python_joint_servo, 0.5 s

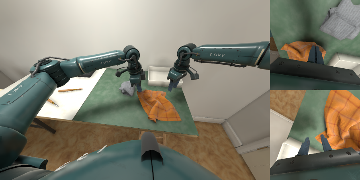R joints 107 29 -116 82 -72 75 2, 531 -160 814, 0 1 -100, -71 71 1, 38. L joints 84 24 -82 90 -91 84 -25, 486 32 815, 1 -21 -98, 100 1 1, 2. Torso joints 245. Base. Camera 110 10 1176, 71 9 -70, 13 -99 0
right.servo_j([1.866, 0.506, -2.025, 1.434, -1.257, 1.307, 0.040])
right.gripper.move(0.038)
left.servo_j([1.469, 0.422, -1.437, 1.564, -1.581, 1.468, -0.430])
left.gripper.move(0.002)
torso.move(0.245)
base.move(0.000, 0.000, 0.000)

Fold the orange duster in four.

right.servo_j([1.756, 0.383, -2.084, 1.278, -1.255, 1.200, 0.306])
left.servo_j([1.470, 0.422, -1.437, 1.565, -1.582, 1.468, -0.429])
left.gripper.move(0.000)
